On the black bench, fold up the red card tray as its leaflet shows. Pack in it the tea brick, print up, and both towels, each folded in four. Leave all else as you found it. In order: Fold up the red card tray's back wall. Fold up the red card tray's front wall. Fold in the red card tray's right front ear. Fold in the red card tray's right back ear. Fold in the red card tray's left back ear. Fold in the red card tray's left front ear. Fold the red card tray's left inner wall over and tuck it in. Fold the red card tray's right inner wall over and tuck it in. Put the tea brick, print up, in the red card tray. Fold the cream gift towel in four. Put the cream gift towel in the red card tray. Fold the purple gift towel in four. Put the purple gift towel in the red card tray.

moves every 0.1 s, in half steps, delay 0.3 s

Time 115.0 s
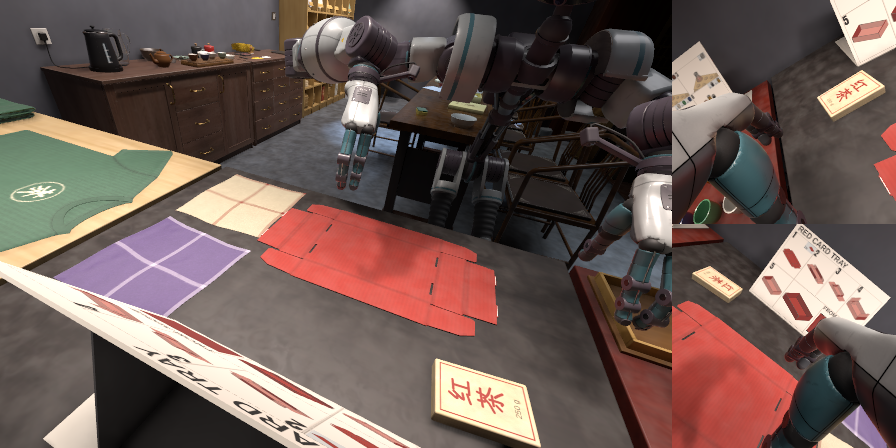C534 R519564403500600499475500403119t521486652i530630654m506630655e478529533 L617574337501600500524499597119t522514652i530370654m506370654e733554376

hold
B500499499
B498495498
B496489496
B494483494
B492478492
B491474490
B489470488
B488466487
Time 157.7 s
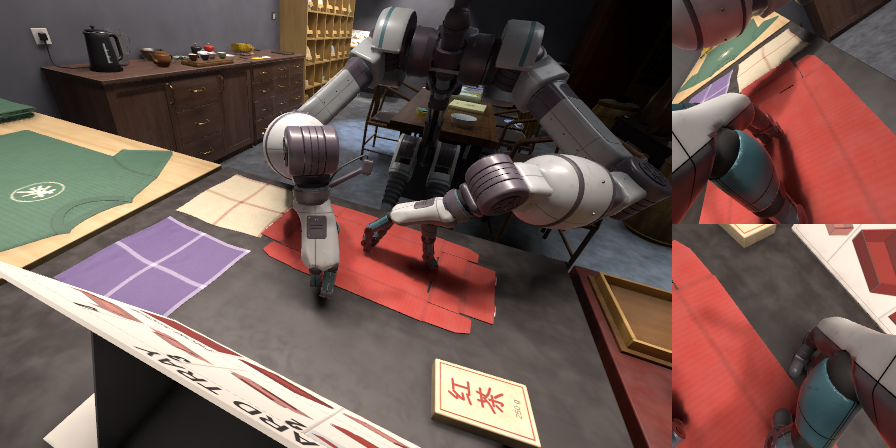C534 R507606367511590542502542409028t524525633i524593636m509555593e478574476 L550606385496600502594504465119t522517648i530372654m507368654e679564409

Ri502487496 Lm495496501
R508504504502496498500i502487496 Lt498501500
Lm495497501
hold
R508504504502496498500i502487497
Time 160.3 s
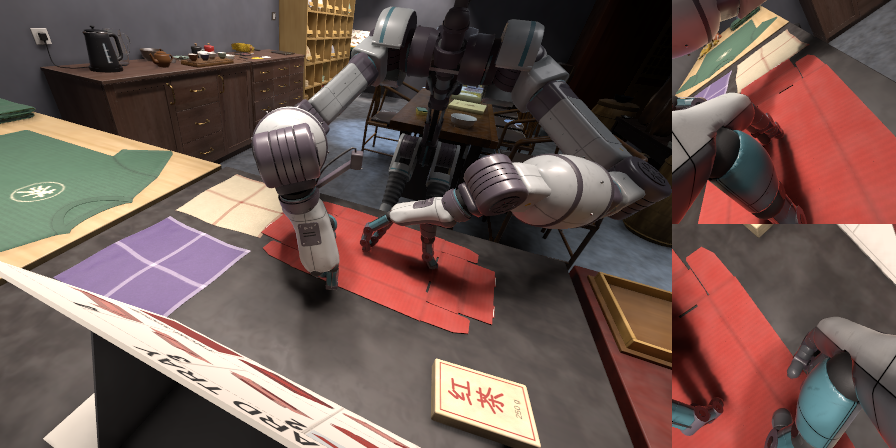C534 R509598371523571567511566426027t524525633i525591635m509555593e485564464 L549606386497600502593504464119t520519648i530372654m505368654e679565408

R499502488479500515500 L500476504496498490500t500497503
R500502490477500515500 L503476522496502492500t500496504m501501500
R504504492477500515500 L508482540498504494500m502497498
R504506494475500515500 L511488555498506494500m502496498
R502510494477502515500 L513496559498506494500e516492501
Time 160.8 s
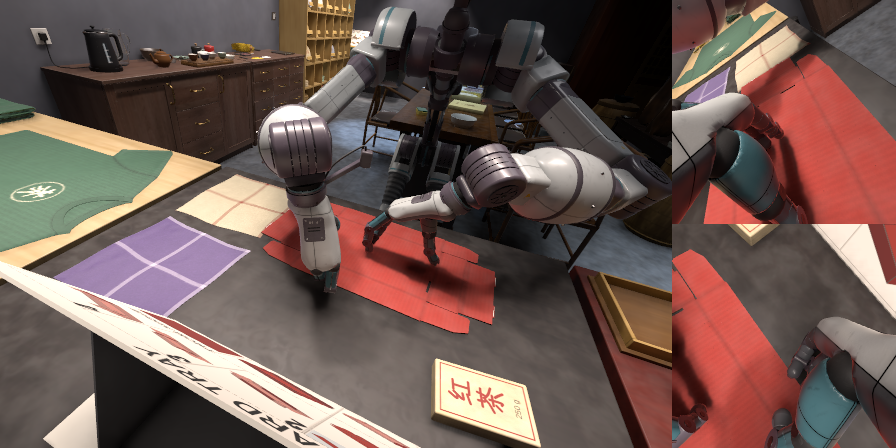C534 R508599368514582555505555417027t524525633i525591635m509555593e482567468 L550602387502600501593498464119t522515651i530372654m503374657e678562407

R504512494477502515500 L513498559500506496500
R504512494477502513500 L513502555500504498500m501499500
R506514496475504511500 L511504553502504500500
R506518498476508507500 L510508549502504500500
R506522498476508503500 L508510544502504500500
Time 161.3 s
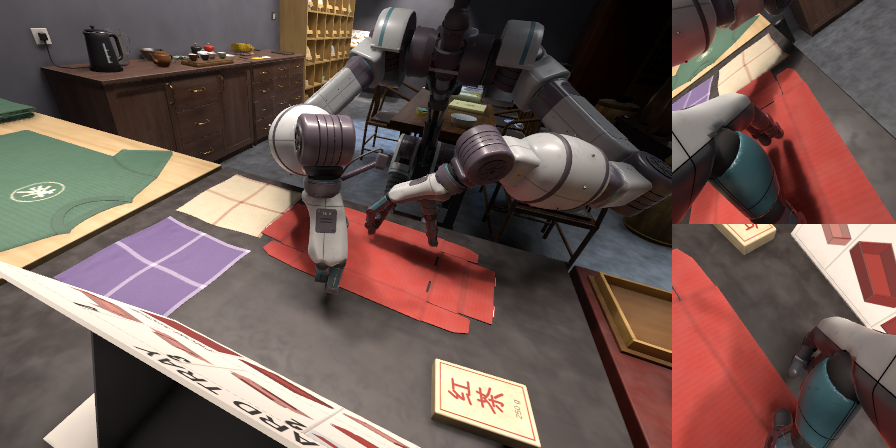C534 R509602365503593537498537407027t524525633i525591635m509555593e478572474 L553601401506600499592494460119t522514652i530372654m505370655e681561407

R504524498480508501500 L506510536
R504520498486506499500 L505510528502502500500
R504512498492504500500 L503506518
hold
L500502502
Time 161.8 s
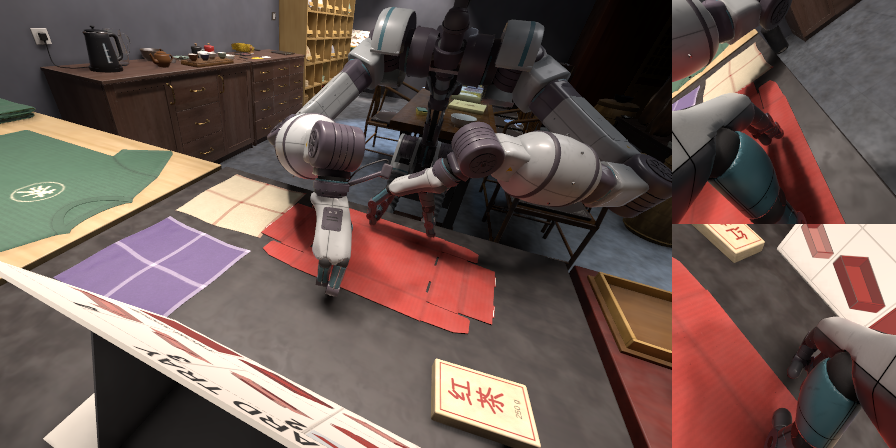C534 R510606364502598520491520402027t524525633i525591635m509555593e476580483 L555602411505600499591495458119t522514652i530372654m506370655e684563409

hold
hold
hold
hold
R502500502
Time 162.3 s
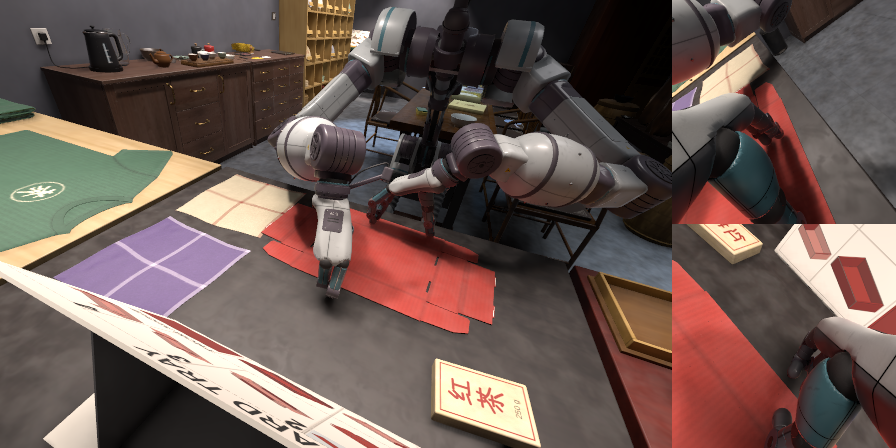C534 R511607364502598518490519402027t524525633i525591635m509555593e476581483 L555603412505600500590495458119t522514652i530372654m506370655e684563410

R502498502
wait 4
L500506500500502502500
L500512500
L502520502
L502522502500500504500
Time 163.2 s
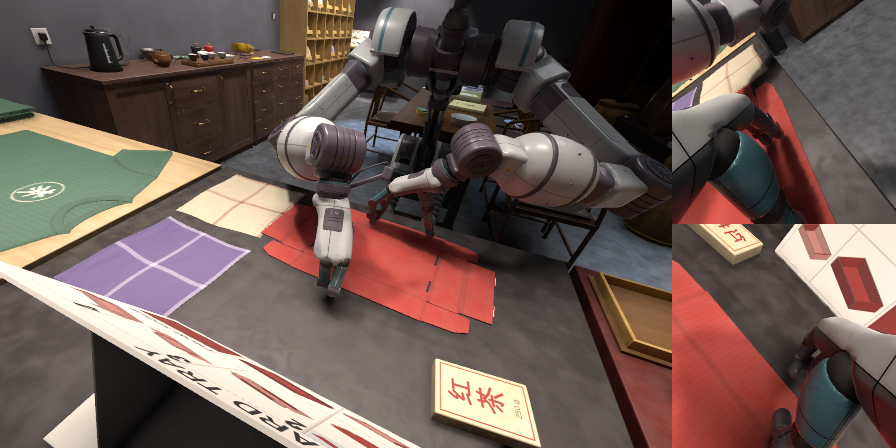C534 R511607364502598518490519402027t524525633i525591635m509555593e476581483 L555603412505600500590495458119t522514652i530372654m506370655e684563410

L504526502500502504500
R500502500 L504528502500502502500
L502526502500502500500
L502526502
L502526502500502496500
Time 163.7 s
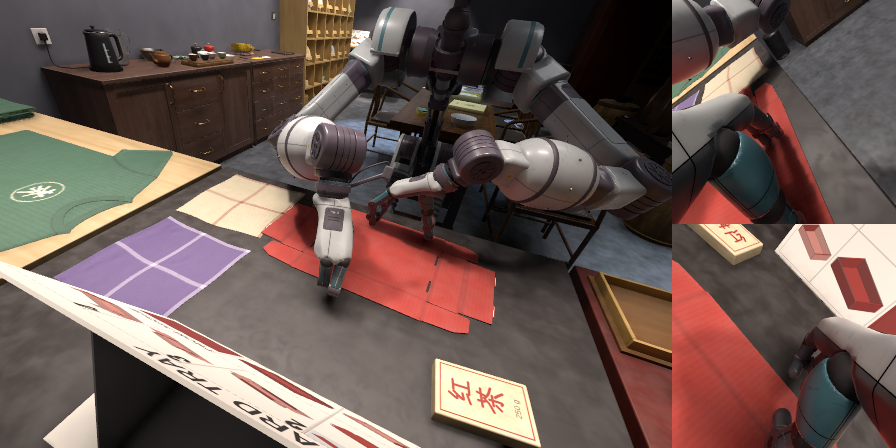C534 R511607364502598518490518402027t524525633i525591635m509555593e476581483 L555606412500600500590500457119t522514652i530372654m505370654e687566412

L502528502
Lt500498500m501498501
Lt500498501
Lt500497501m501497501
Lm502497502
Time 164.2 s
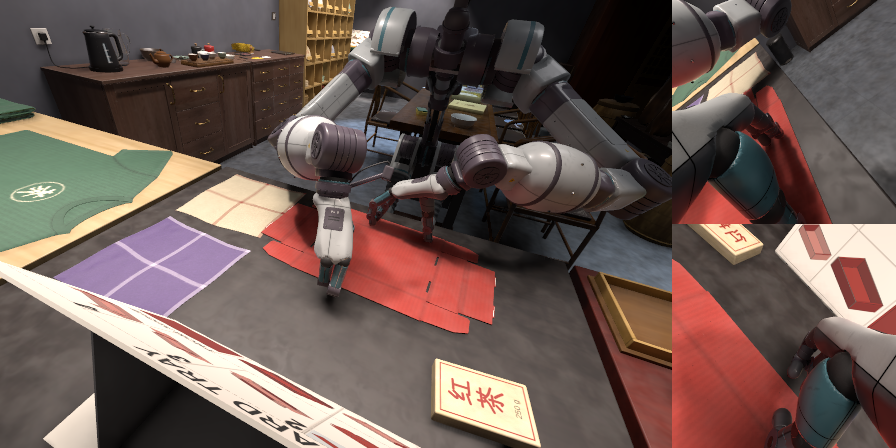C534 R511607364502598518490518402027t524525633i525591635m509555593e476581483 L555606412497600500590503457119t521516651i530372654m505371654e688566413

Lt501496501
hold
Lm502496501
Lt501496501
hold
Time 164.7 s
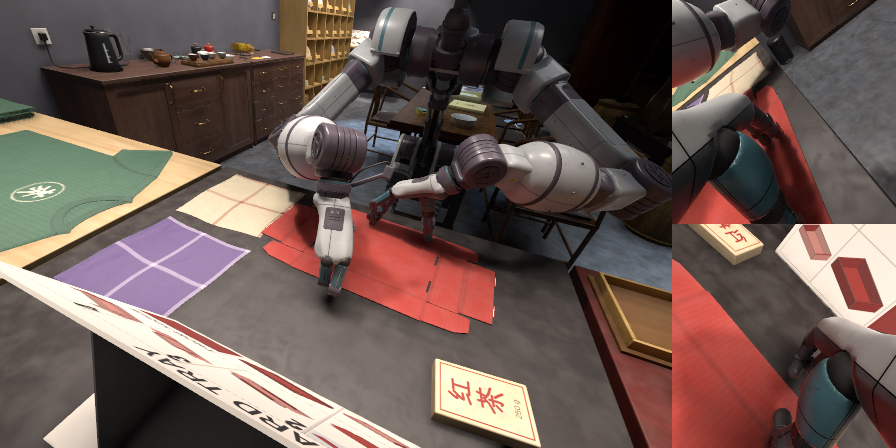C534 R511607364502598518490518402027t524525633i525591635m509555593e476581483 L555606412496600500590503457119t521515651i530372654m505370655e689566413

hold
Lt501495501
R498504498 Lm502496501
R498506498 Lt501494501
R498508498 Lt501494501
R498508498 L500528504
R498508498e496496504
hold
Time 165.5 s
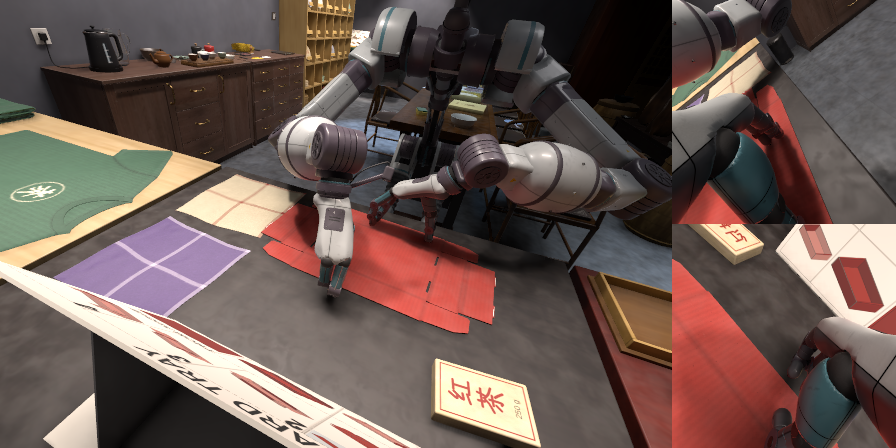C534 R511607364502598518490518402027t524525633i525591635m509555593e476581484 L555606412497600500590503457119t522514651i530372654m506369655e689566413

R496506498
R498508498500500500500 Lt501495501m502498500
R498508498
R498506498
R498506498
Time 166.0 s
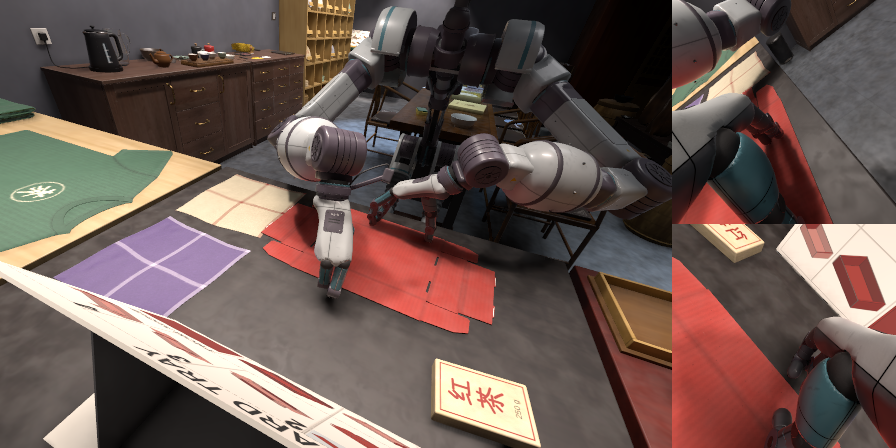C534 R511608364502598518490518402027t524525633i525591635m509555593e475581484 L556606412497600500590502457119t522513651i530372654m506369655e689566413

R498506498 Lm502499501
R498508498
Lt501494502
R498502498
hold
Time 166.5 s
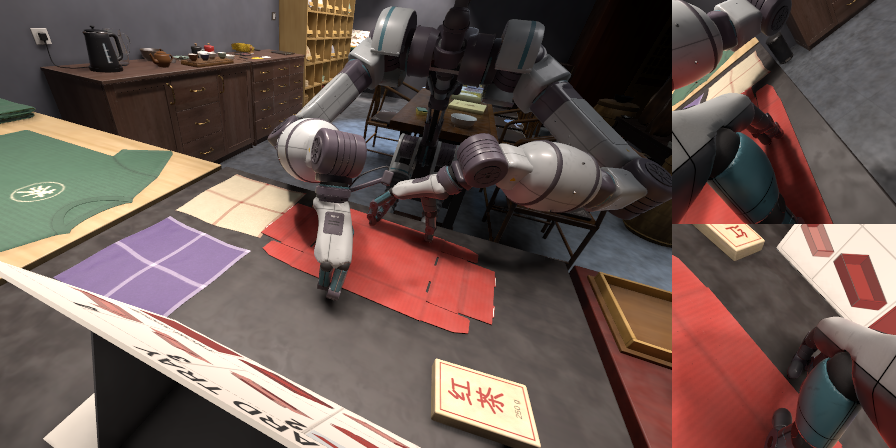C534 R511609364502598518490518402027t524525633i525591635m509555593e475581484 L555606412497600499590502457119t522514651i530372654m506369654e689566413

L500526504t501494501
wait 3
Lm502500501
hold
R498504500
R500504502
R500504502
R500504504 Lm501501502
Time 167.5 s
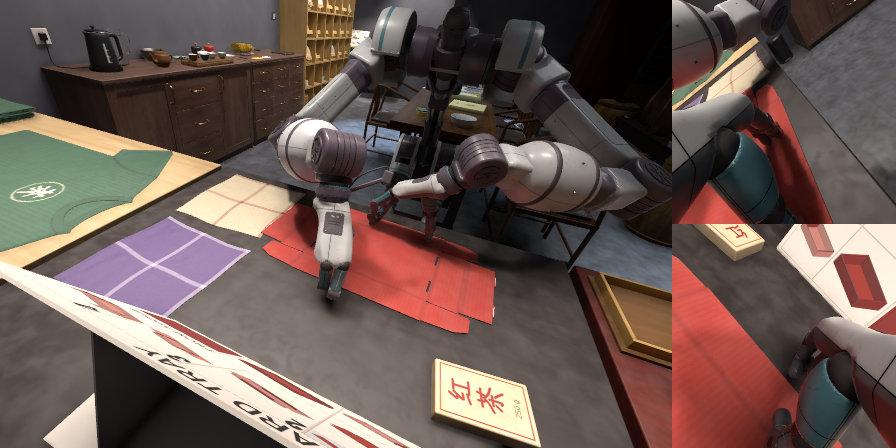C534 R511609364502598518490518402027t524525633i525591635m509555593e476581484 L555606412497600500590502457119t522513651i530372654m506369654e689566413

R500506504
R502506504
R502504502
R502504504 Lm502501501
hold
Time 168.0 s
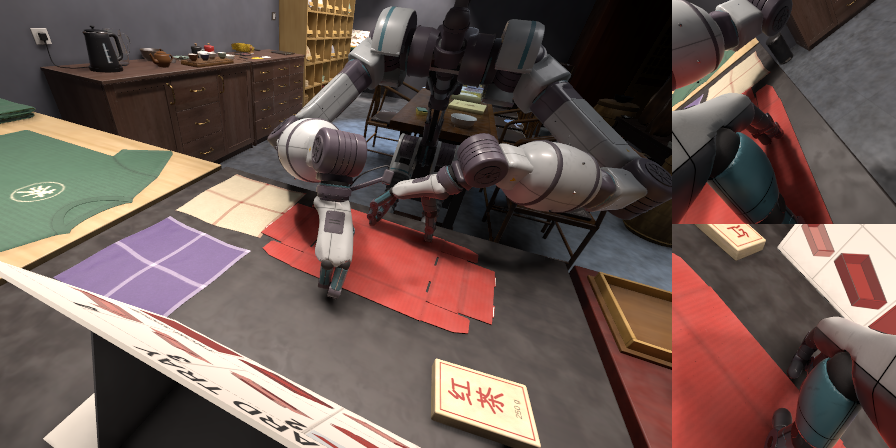C534 R511609365502598518490518402027t524525633i525591635m509555593e475582485 L555606412497600500590503457119t522513651i530372654m505369655e689566413

R502506504
R502506504
R502504504
R502504504i500498500
Ri500497500
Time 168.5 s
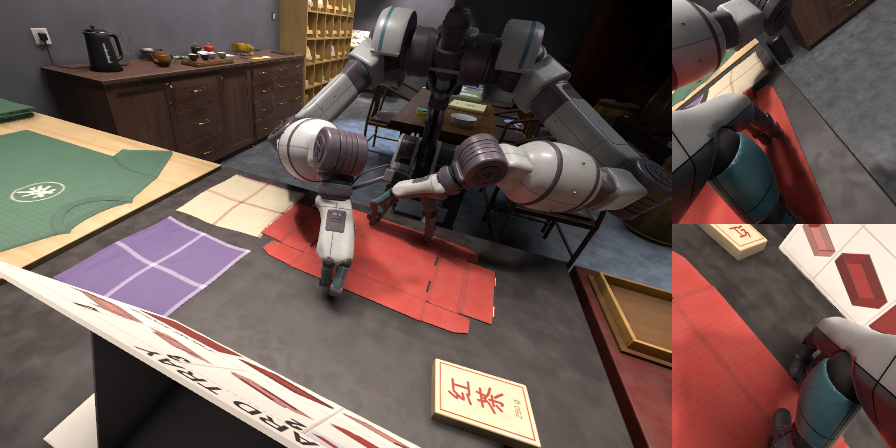C534 R512609366502598518490518402028t524525633i524593635m509555593e475582486 L555606412497600500590502457119t522513651i530372654m506369655e689566413

hold
Ri501495500 Lt500495501m502502501
Ri501494500
hold
Ri501493499
hold
Ri501493499
hold
R502506502
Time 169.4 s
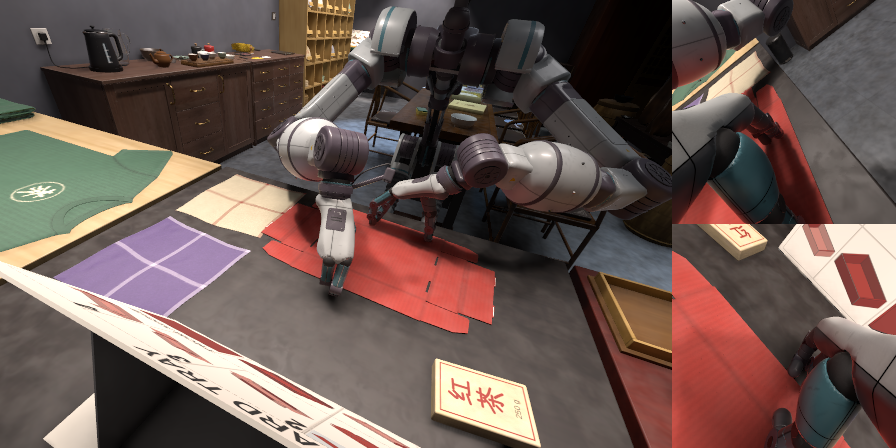C534 R512609367502598518490518402028t524525633i524593636m509555593e475582486 L555606412497600500590502457119t522513651i530372654m506369654e689566413

Ri501493498
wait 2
Ri501493498
Lm501503501
Ri501492498
hold
Lt499495501m500503502
hold
R504502502
R504494502
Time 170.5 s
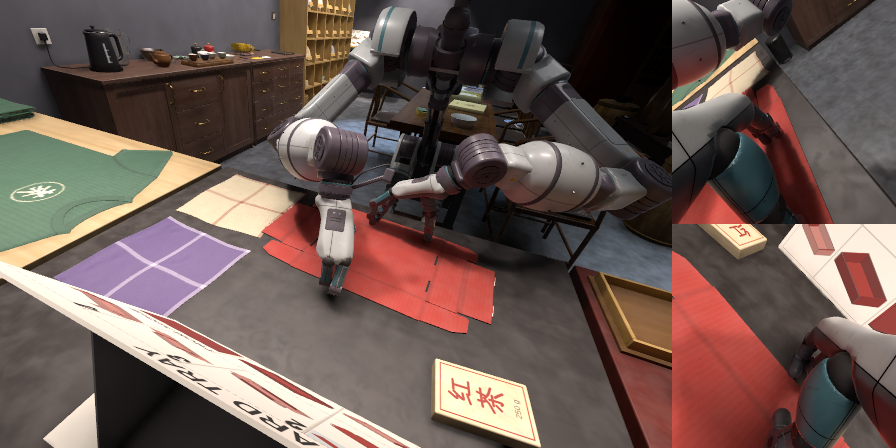C534 R512609367502598518489518402027t524525633i525591635m509555593e475582486 L555606412497600500590502456119t522513651i530372654m506369654e688566413

R504486502
R504480502
R504480504 Lm500503502
R504478504 Lt499495501
R504478504i501492498
R506478502
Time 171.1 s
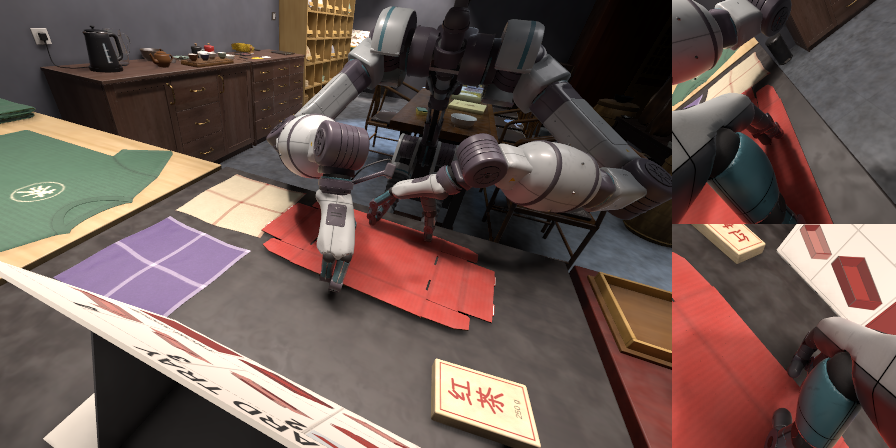C534 R512605367502598518489518402028t524525633i524592635m509555593e474581485 L555606412497600500590502456119t522513651i530372654m506370654e689566413

R506480504
R506480504i501491498 Lt498495501
R504480504
R504480504
R504484504
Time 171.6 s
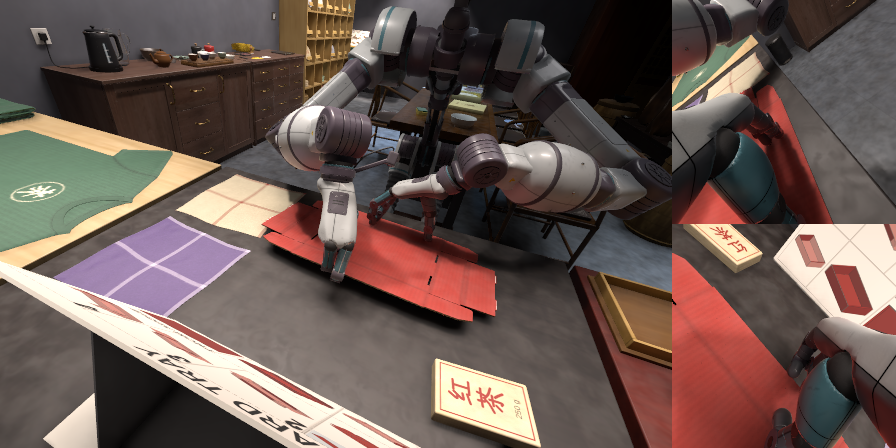C534 R512599368502598518489518402027t524525633i525591635m509555593e474579484 L555606412497600500590503456119t522513651i530372654m506370655e689566413

hold
R504500502
Ri501493497
hold
hold
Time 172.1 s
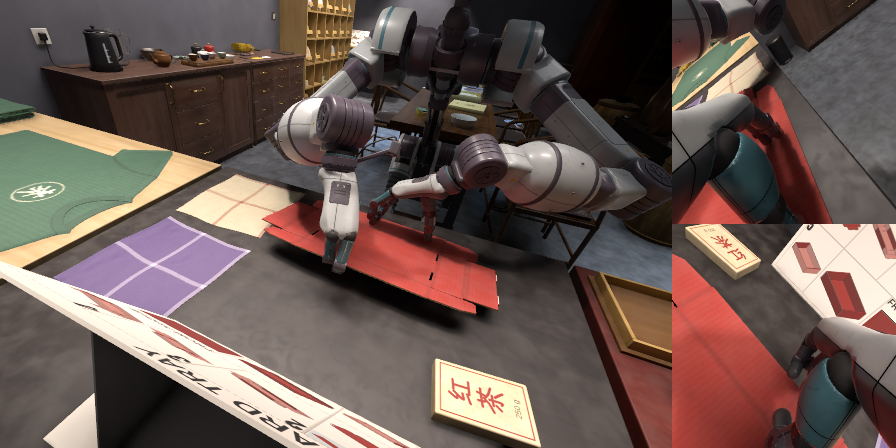C534 R513596368502598518489518402027t524525633i525590635m509555593e473578483 L555606413497600500590503456119t522514651i530372654m506370655e689566413

R504500502i501494498
R504490504
R506480506
R508476508i501494499 Lm499502501
R508476510
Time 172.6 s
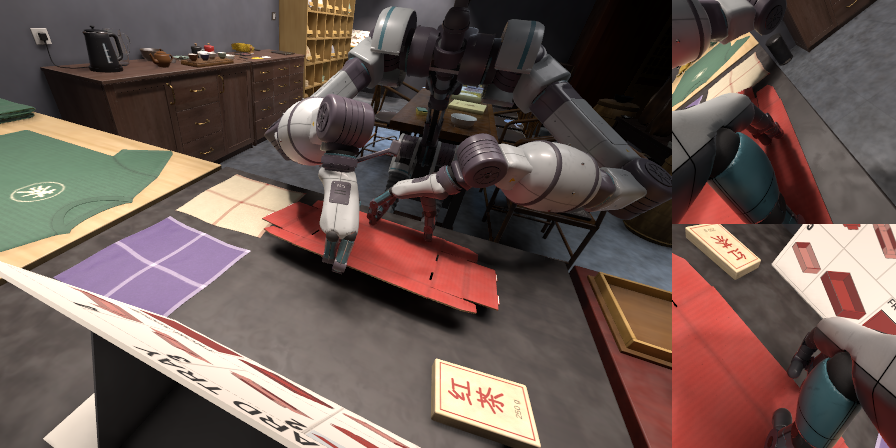C534 R513595368502598518489518402027t524525633i525590634m509555593e473578483 L555606413497600500590503456119t522514651i530372654m506370655e689566413

R508478510
R508478510
R508478510i501494498
R508478510
R508478510
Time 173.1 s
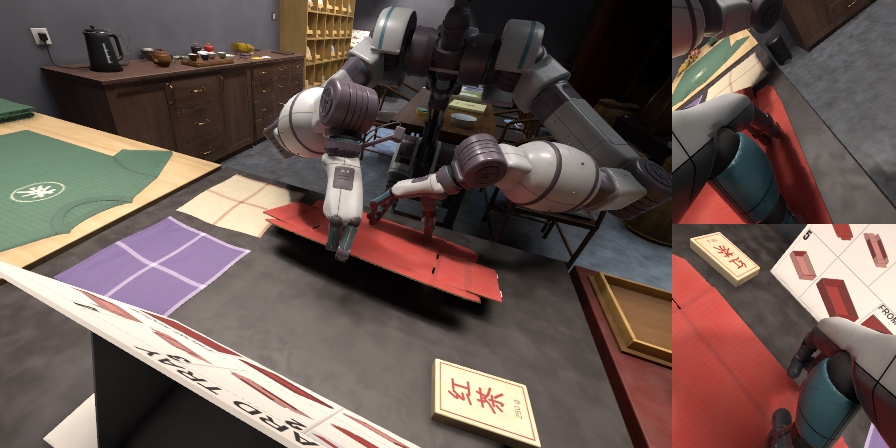C534 R514588371502598518489518402027t524525633i525591635m509555593e472576483 L555606413497600500590503456119t522514651i530372654m506370654e689566413

R508478510 Lm500501502
R508478510
R508482510i501495499
R506490506
hold
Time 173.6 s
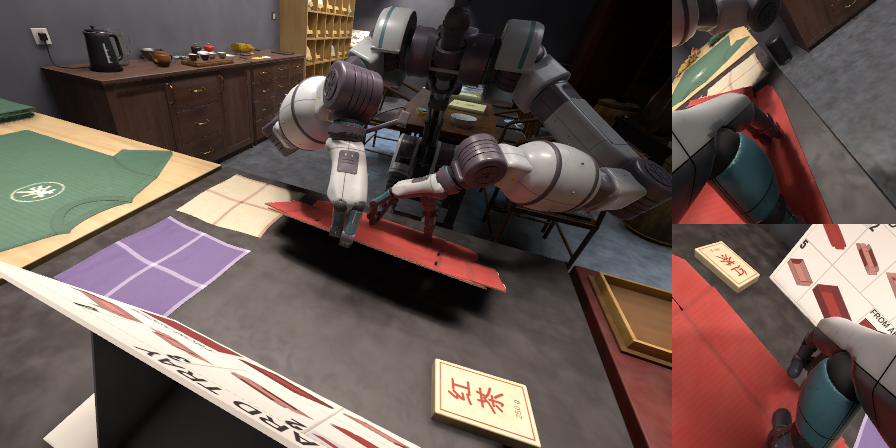C534 R515582373502598518489518402027t524525633i525590635m509555593e472574482 L555606413497600500590503456119t522514651i530372654m506370655e689566413

hold
Lm500501501
R502502502i501495500
R506494506i501496500
R508488510
R507484512
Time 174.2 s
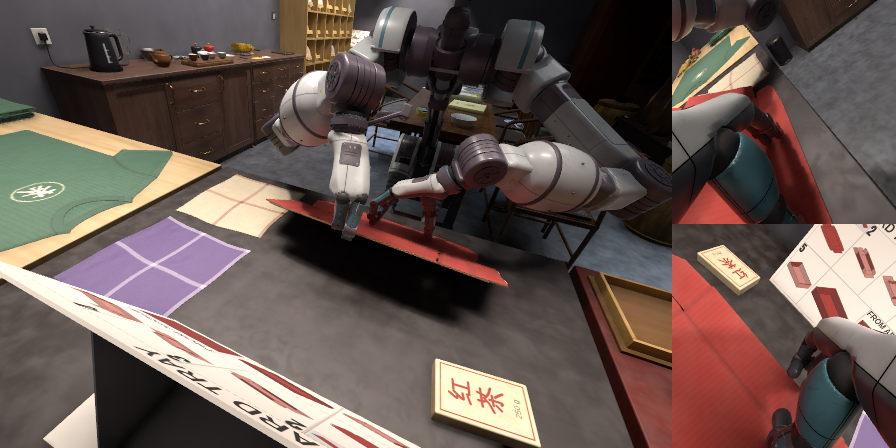C534 R515580374502598518489518402027t524525633i525590635m509555593e472573482 L555606413497600500590503456119t522514651i530372654m506370655e689566413

R509486514
R509486514
R509486514 Lm499501501
R509486514i501494499
R509486514
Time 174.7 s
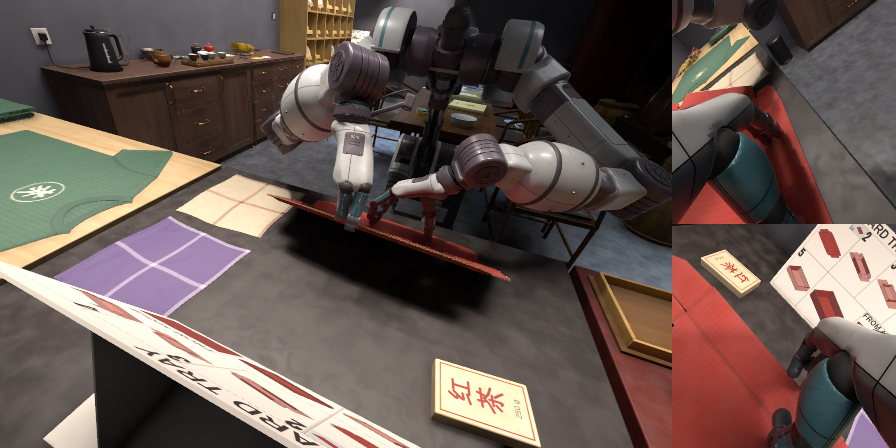C534 R517576377502598517489518402028t524525633i524592635m509555593e471572481 L555606413497600500590503456119t522514651i530372654m506370654e689566413

R509486514
R507488514
R507488514
R507490512i501494499
R506496508
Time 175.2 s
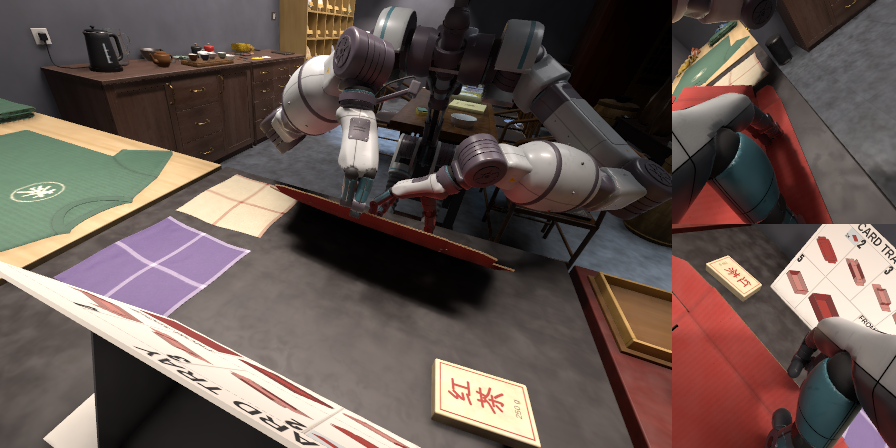C534 R519571380502598517489517402027t524525633i525591635m509555593e470571481 L555606413497600500590503456119t522514651i530372654m506370654e689566413

hold
Lm500500501
Ri501495499
hold
hold
Ri501496500
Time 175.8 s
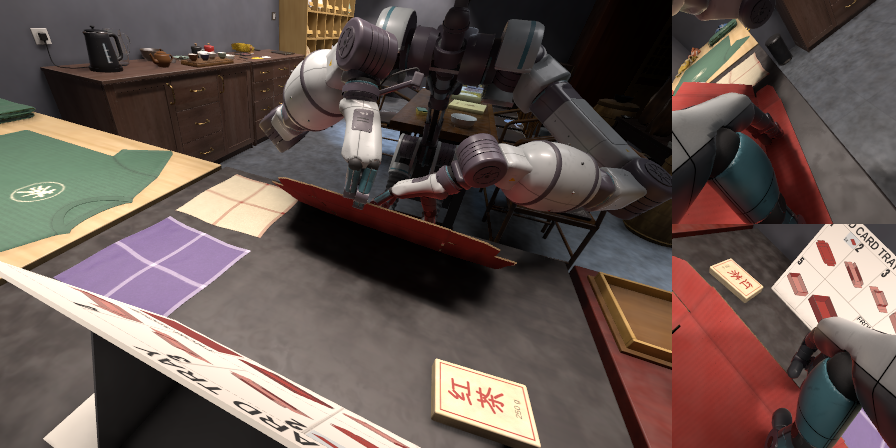C534 R519568382502598518489518402027t524525633i525590635m509555593e470571481 L555606413497600500590503456119t522514651i530372654m506370654e689566413

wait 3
Lm499500502
Ri501497500
hold
Lm499500501
hold
hold
Ri500497501
hold
R500508498
R496516492
R493524484
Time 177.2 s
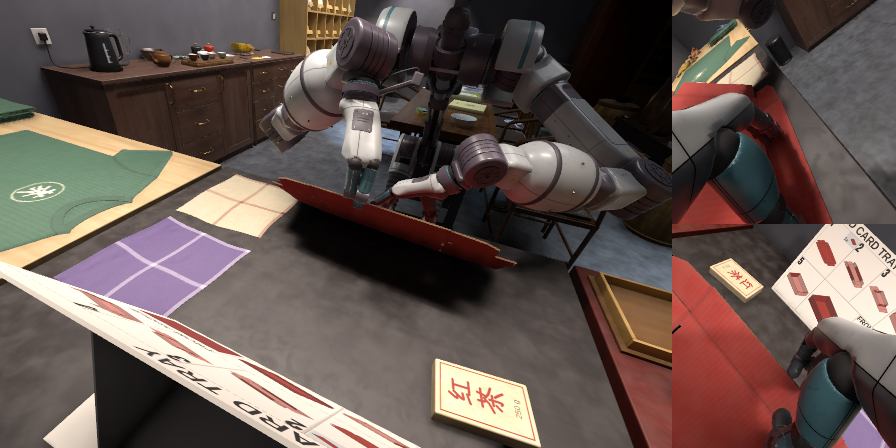C534 R519568382502598518489518402027t524525633i524591636m509555593e470571481 L555606413497600500590503456119t522514651i530372654m506370655e689566413

R491530480
R491532480i501496499
R491532480
R491532480i501497499
R491534482
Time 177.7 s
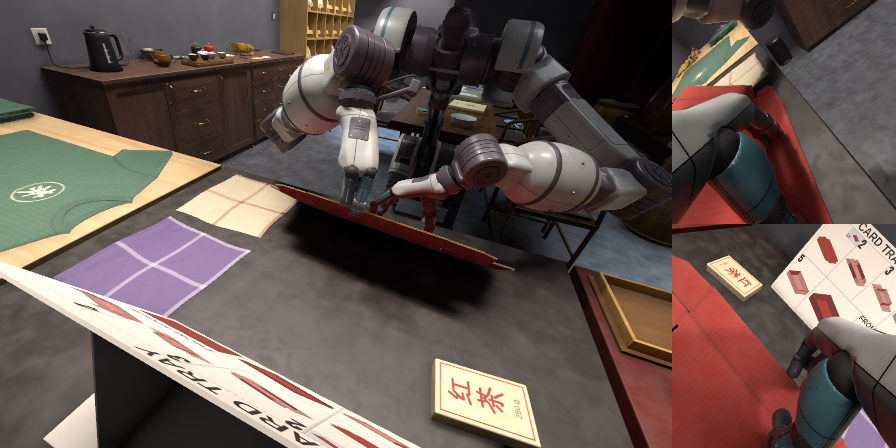C534 R518572379502598518490518402027t524525633i525591636m509555593e471571481 L555606413497600500590503456119t521513651i530372654m506370655e689566413

R493534482
R493532482
R493532482 Lm500499500
R493532482
R493532484
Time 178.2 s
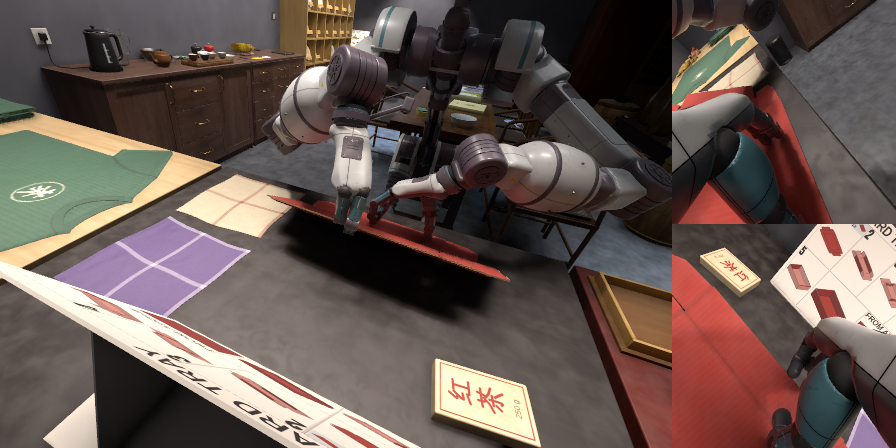C534 R516579374502598518490518402027t524525633i525590635m509555593e472573481 L555606413497600500590503456119t521513651i530372654m506370655e689566413

R495522488i500498499 Lm500500501
hold
Ri500499499
hold
hold
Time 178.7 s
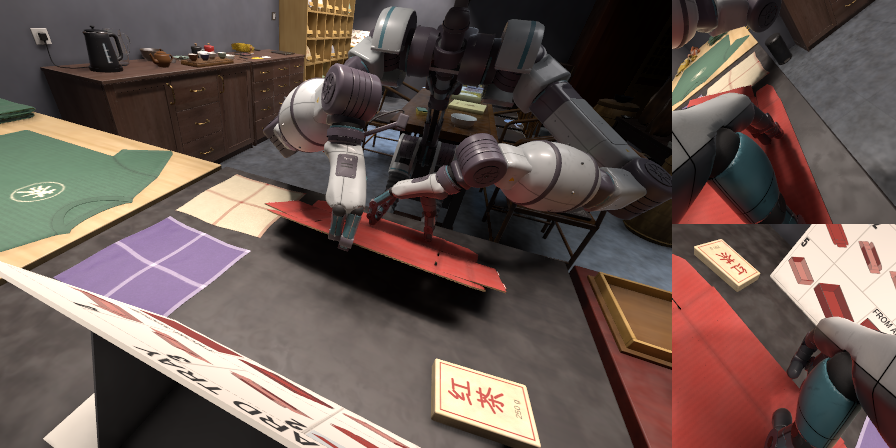C534 R514585371502598518490518402026t524525633i525589635m509555593e473575481 L555606413497600500590502456119t521513651i530372654m506369654e688566413

Ri500500501 Lm500500502
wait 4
Ri500500499
hold
Lm500500501
hold
hold
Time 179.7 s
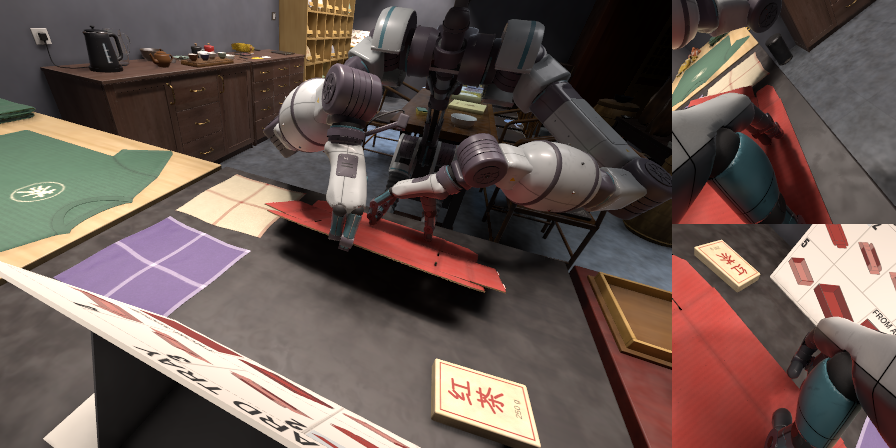C534 R514585371502598518490518402027t524525633i525591635m509555593e473575481 L555606413497600500590502456119t521513651i530372654m506369654e689566413

hold
hold
hold
Lt499495501
hold
hold
hold
Ri500500501 Lm500501501
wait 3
Ri500499499
hold
Lt500495500
hold
Lt500495501
hold
Lm500502502
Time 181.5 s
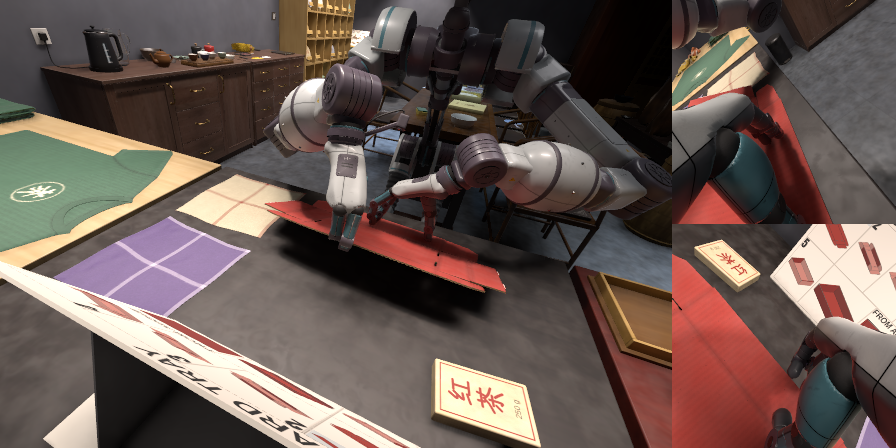C534 R514585371502598518490518402027t524525633i525591635m509555593e473575481 L555606413498600500590502456119t522513651i530372654m506369654e688566413

hold
hold
Lt499494501
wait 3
R494508490
R491512482
R483514475498504500500
